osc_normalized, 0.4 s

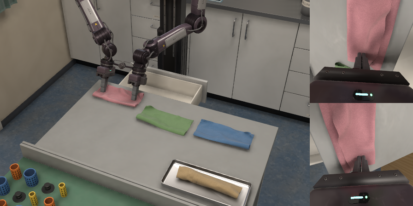R 532 -116 858, 44 0 -90, 90 -1 44, 2. L 531 58 858, 45 -1 -89, -89 1 -45, 1. Base. Camera 1915 819 2069, -71 -33 -62, -41 91 -1

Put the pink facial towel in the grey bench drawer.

[-0.197, 0.100, -0.007, 0.000, 0.000, 0.000, 0.87, -0.190, 0.101, -0.013, 0.000, 0.000, 0.000, 0.88, 0.000, 0.000, 0.000]
